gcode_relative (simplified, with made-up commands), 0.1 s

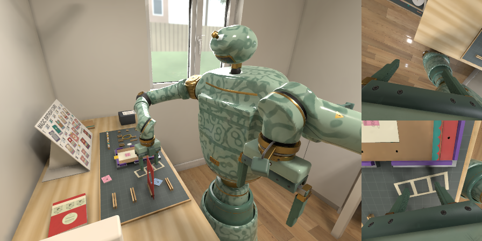R 386 -198 34, 0 0 -100, -100 -4 0, 64. L 336 319 250, -1 0 -100, -1 -100 0, 110. Base. Camera 651 453 555, -52 -76 -39, -83 56 1

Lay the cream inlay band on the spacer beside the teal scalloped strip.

T1 G91 G1 X0.2 Y0.6 Z-2.2
